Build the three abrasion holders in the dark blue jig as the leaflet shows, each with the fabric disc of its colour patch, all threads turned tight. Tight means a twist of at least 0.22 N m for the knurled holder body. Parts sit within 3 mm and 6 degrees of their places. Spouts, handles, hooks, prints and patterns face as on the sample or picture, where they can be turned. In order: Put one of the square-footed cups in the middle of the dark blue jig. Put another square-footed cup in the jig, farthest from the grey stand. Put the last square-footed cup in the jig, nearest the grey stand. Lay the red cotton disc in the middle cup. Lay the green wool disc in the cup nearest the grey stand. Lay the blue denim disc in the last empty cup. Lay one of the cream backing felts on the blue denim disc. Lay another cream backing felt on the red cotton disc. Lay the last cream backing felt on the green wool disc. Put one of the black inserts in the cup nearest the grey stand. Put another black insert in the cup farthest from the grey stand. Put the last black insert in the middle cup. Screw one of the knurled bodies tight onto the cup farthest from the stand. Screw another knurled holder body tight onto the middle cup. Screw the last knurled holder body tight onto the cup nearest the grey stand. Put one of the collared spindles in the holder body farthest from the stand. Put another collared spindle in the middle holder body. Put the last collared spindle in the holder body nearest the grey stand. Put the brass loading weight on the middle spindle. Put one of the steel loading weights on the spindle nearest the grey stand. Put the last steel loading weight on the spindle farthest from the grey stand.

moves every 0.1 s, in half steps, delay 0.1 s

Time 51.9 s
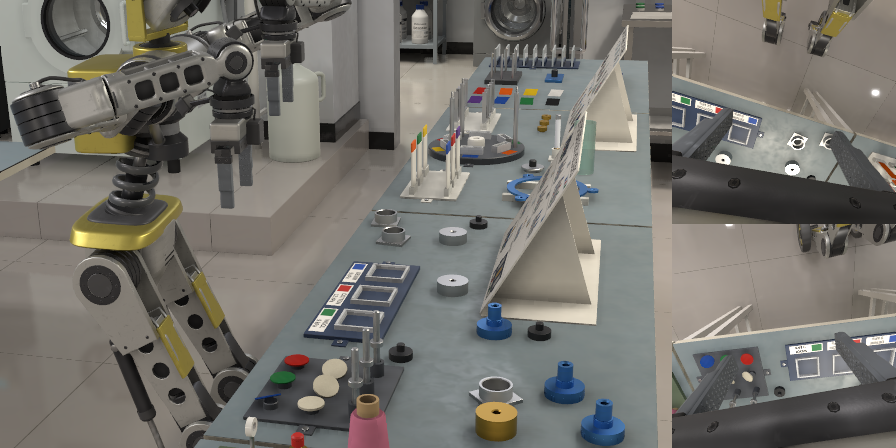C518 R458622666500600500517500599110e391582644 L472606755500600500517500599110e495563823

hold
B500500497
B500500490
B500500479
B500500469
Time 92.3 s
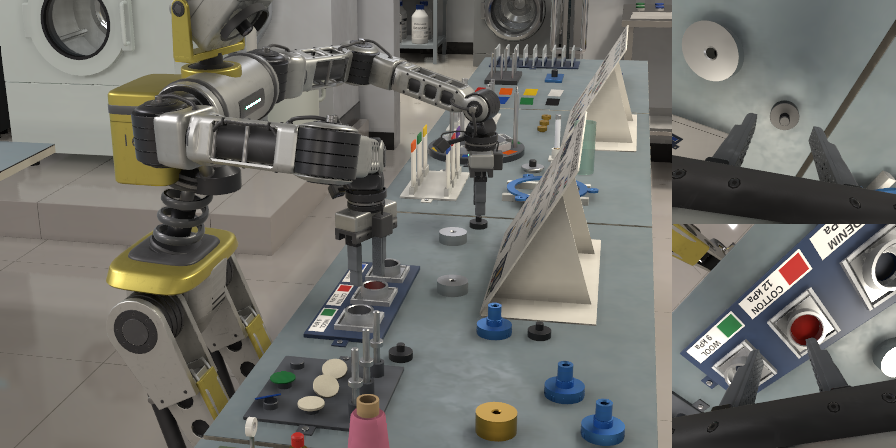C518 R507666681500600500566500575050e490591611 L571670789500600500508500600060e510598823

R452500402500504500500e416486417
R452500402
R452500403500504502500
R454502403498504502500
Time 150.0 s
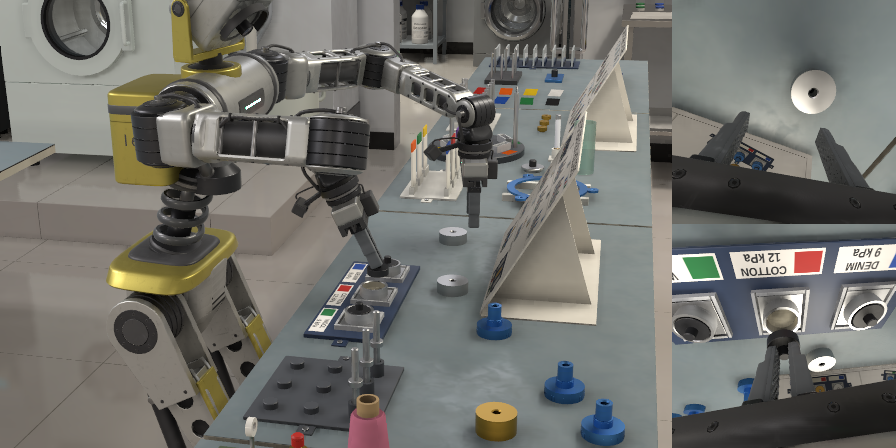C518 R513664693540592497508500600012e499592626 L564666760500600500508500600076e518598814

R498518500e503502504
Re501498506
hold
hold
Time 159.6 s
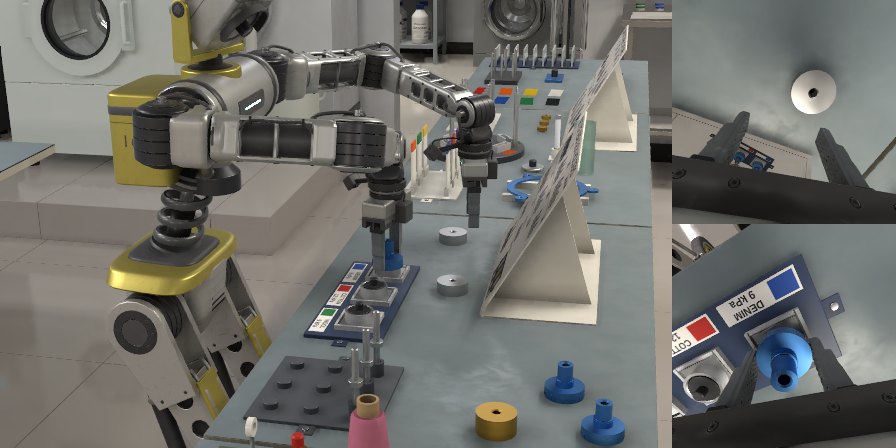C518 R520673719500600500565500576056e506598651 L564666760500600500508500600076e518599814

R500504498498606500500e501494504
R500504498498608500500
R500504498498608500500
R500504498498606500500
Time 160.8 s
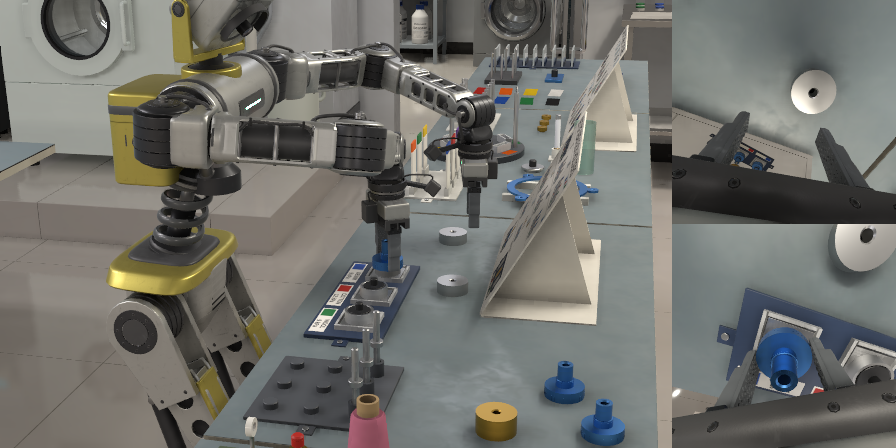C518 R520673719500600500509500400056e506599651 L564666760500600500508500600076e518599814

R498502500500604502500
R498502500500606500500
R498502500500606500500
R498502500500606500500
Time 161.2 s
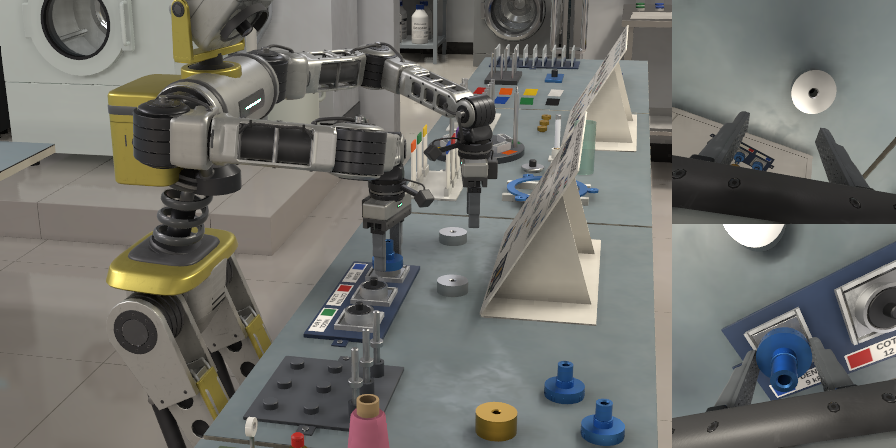C518 R520673719500600500436500423056e505601651 L564666760500600500508500600076e518599814

R498502500500606500500
R498502500500598500500
R498502502500562500500
hold
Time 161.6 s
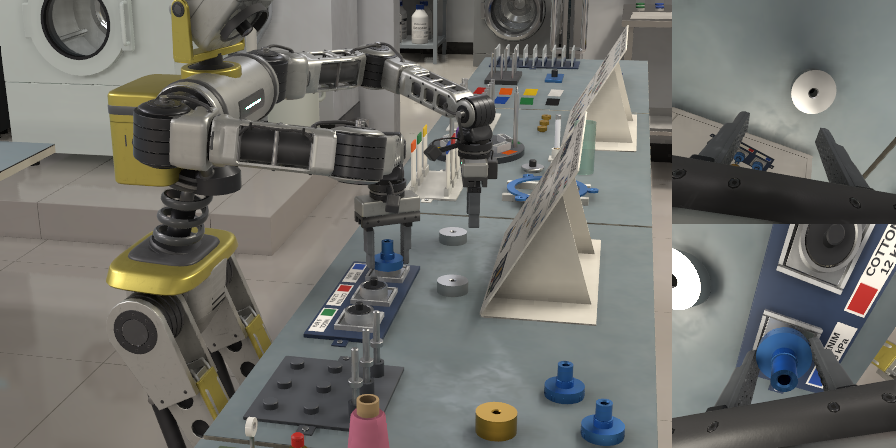C518 R520673719500600500401500484056e505602650 L564666760500600500508500600076e518599814

hold
R498502502500500500500
hold
hold
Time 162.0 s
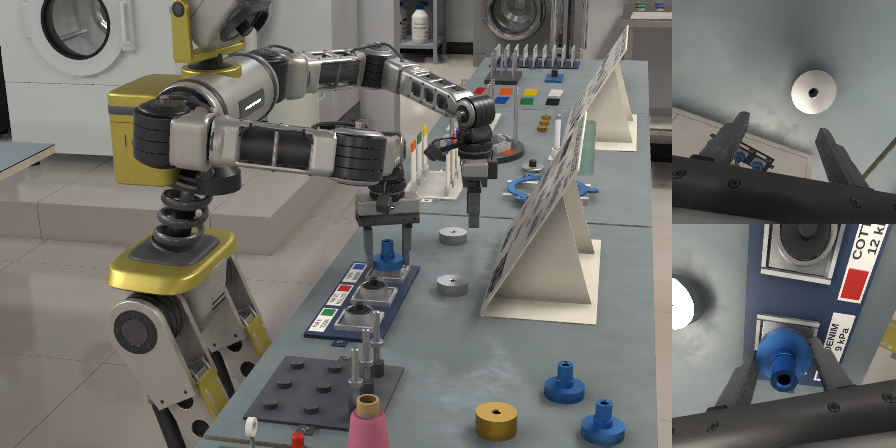C518 R520673719500600500401500489056e505602650 L564666760500600500508500600076e518599814

R500502502500498500510
hold
hold
hold
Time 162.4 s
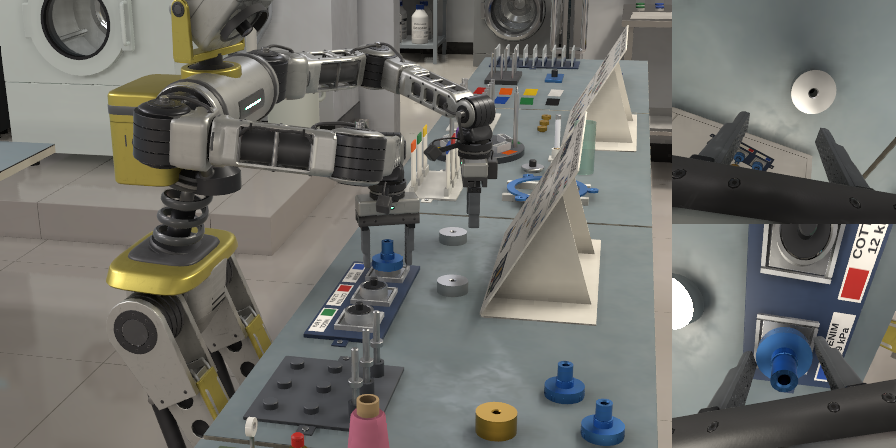C518 R520673719500600500401500489066e505602651 L564666760500600500508500600076e518599814

R500500500500492500500
R500500500500454500500
R500500500500412500500
R498498500500392502500
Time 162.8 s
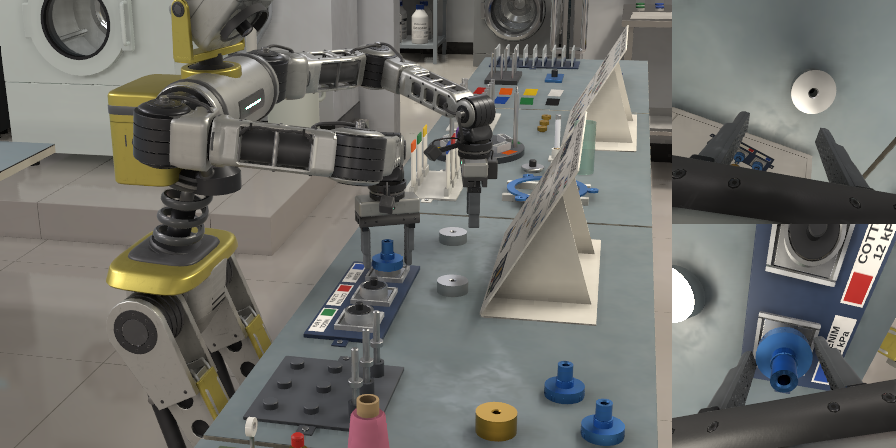C518 R520673719500600500406500466066e505602651 L564666760500600500508500600076e518599814

R498498500500388502500
R500500500500388500500
R500502500500388500500
R500500500500388500500
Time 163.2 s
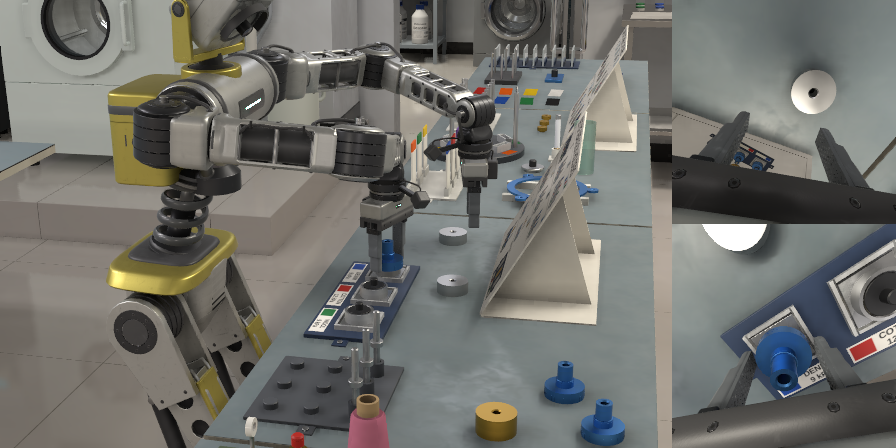C518 R520673719500600500461499408066e506600651 L564666760500600500508500600076e518599814

R500500500502388500500
R500500500502388500500
R500500500500388500500
R500500500500388500500
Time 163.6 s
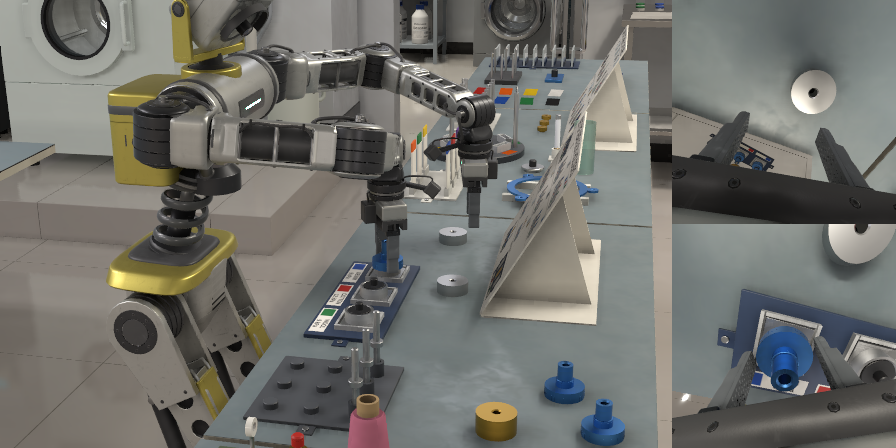C518 R520673719500600500541500409066e506599651 L564666760500600500508500600076e518599814

R500500500500388500500
R500500500500388500500
R500500500500388502500
R500500500500388502500
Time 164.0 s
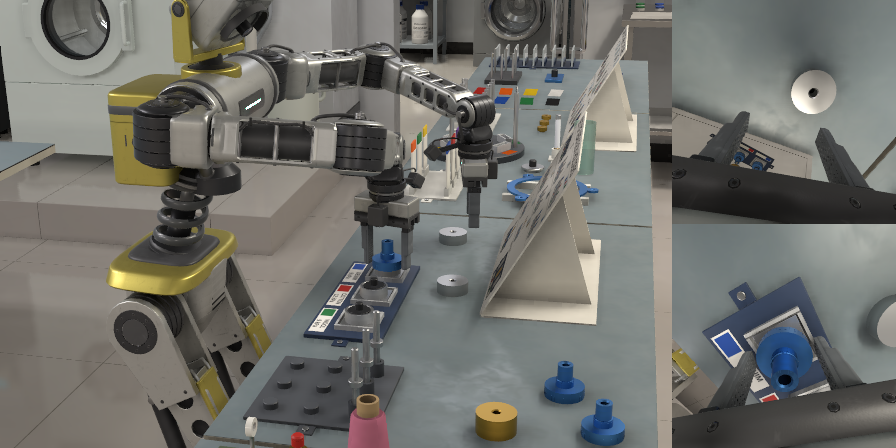C518 R520673719500600500595500469066e506599651 L564666760500600500508500600076e518599814

R500500500500388500500
R500500500500388500500
R500500500500388500500
R500500500500388500500
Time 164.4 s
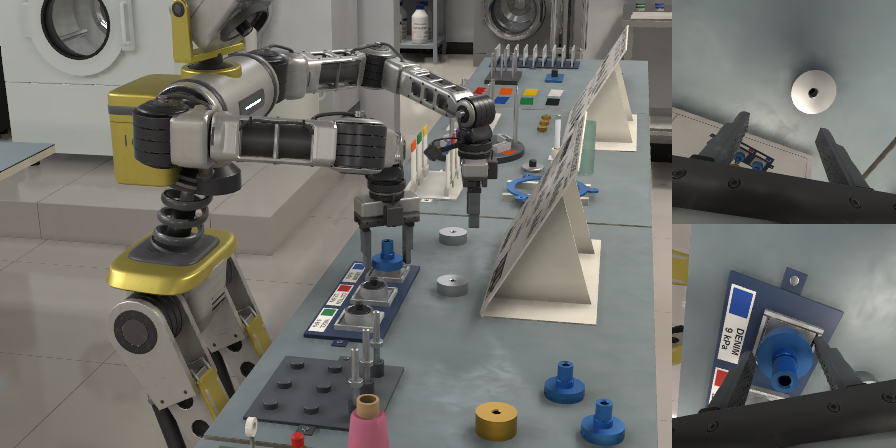C518 R520673719499600500587501549066e506598652 L564666760500600500508500600076e518599814

R500500500500388500500
R500500500500388500500
R500500500500388502500
R500500500500388502500
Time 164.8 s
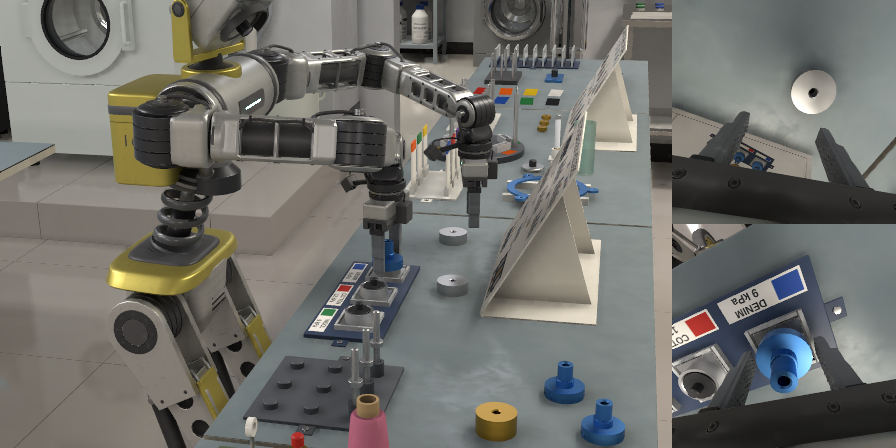C518 R520673719500600500513500599066e506597652 L564666760500600500508500600076e518599814

R500500500500390500500
R500500500500388500500
R500500500500388500500
R500500500500388500500
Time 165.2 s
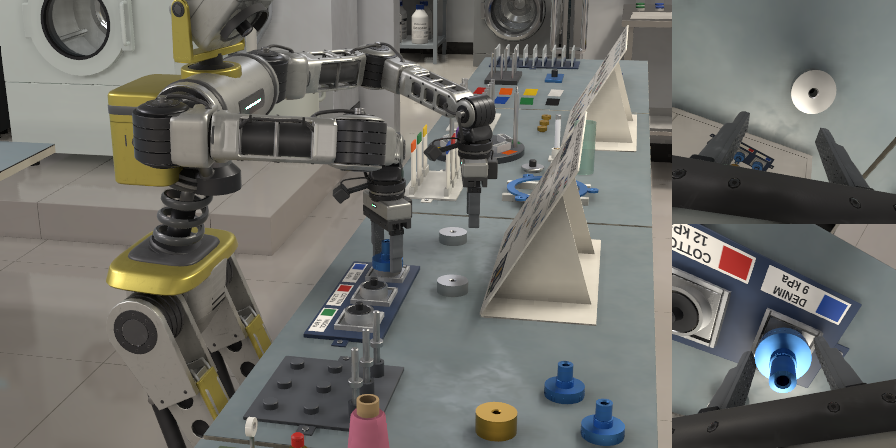C518 R520673719500600500444500583066e506597652 L564666760500600500508500600076e518599814

R500500500500396500500
R500500500500434502500
hold
R500500502500496500500
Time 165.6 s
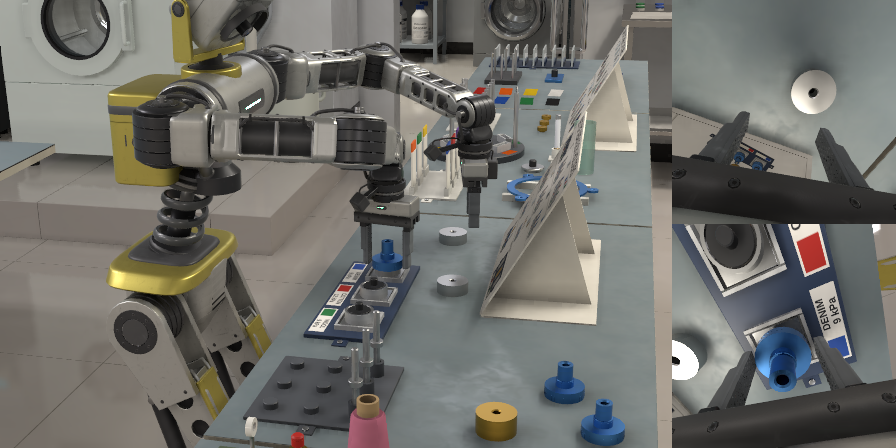C518 R520673719499600500407499537066e506597652 L564666760500600500508500600076e518599814

hold
R500500500500500500486
hold
hold
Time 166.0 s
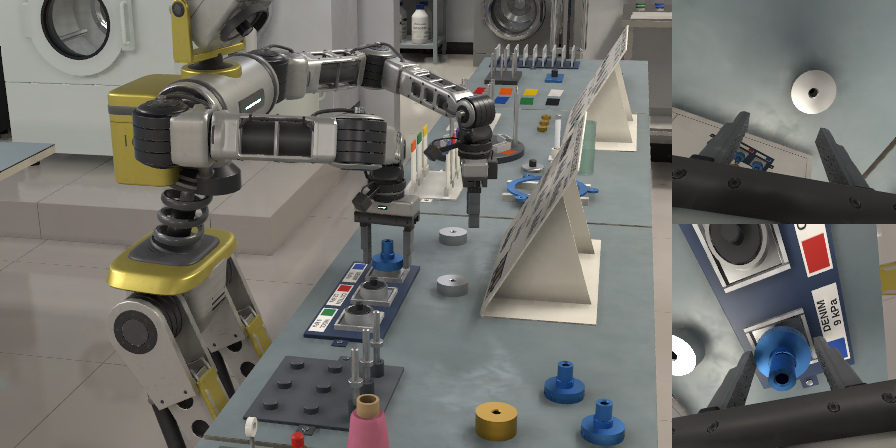C518 R520673719499600500407500537056e506597652 L564666760500600500508500600076e519599814

hold
R498500500500508500500
R498500500500544500494
R498500500500582500500
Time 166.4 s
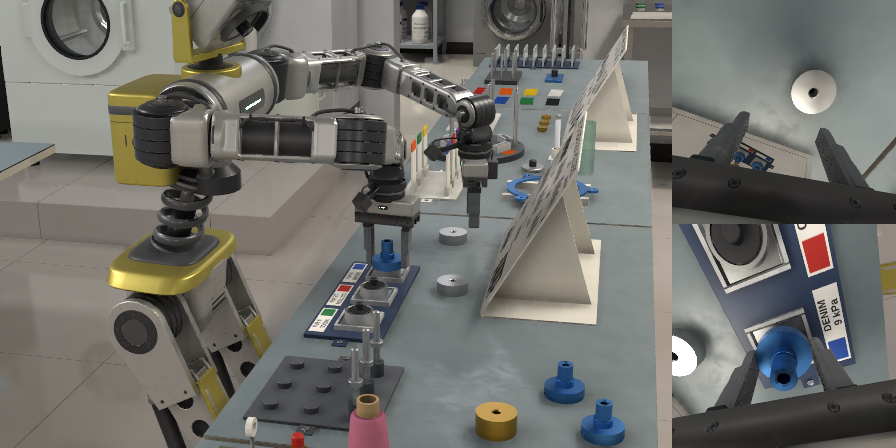C518 R520673719500600500409500542056e506597652 L564666760500600500508500600076e518599814

R498500500500602500500
R498500500500606500500
R498500500500606500500e500496502
R498500500500606500500
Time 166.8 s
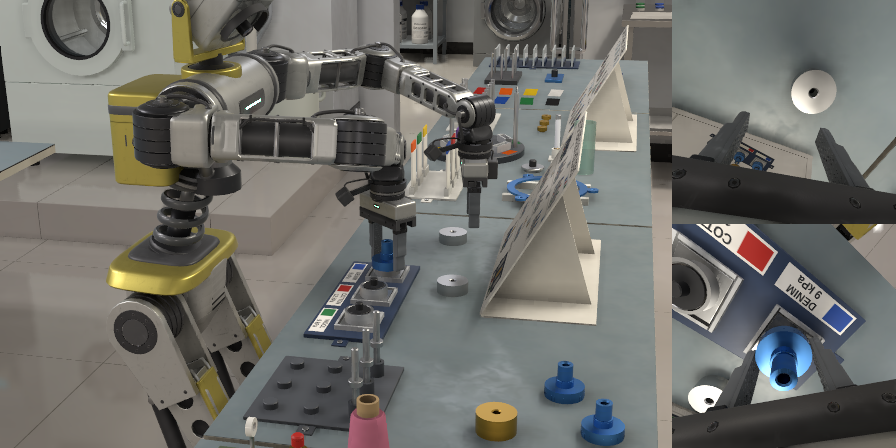C518 R520673719500600500461500592056e506597652 L564666760500600500508500600076e518598814

R498500500500606500500
R496500501500606500500
R496500501500606500500
R496500503500606502500
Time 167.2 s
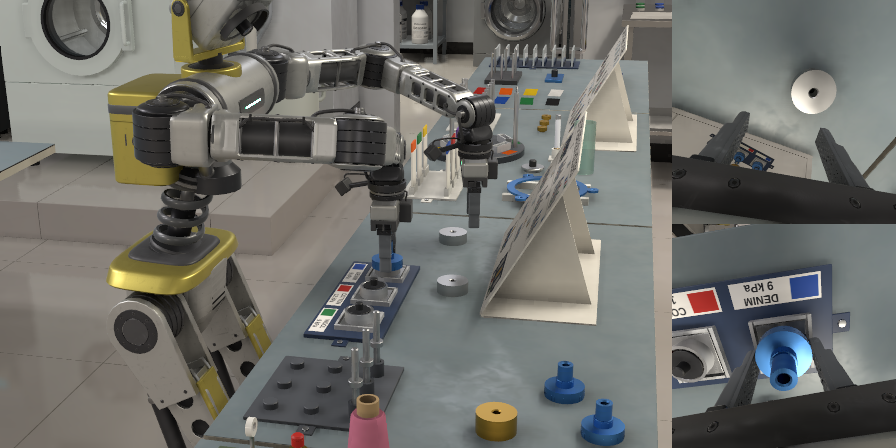C518 R520673719500600500545500589056e506597651 L564666760500600500508500600076e519598814

R496500503500606502500
R496500503500606500500
R496500503500606500500
R498500502500606500500
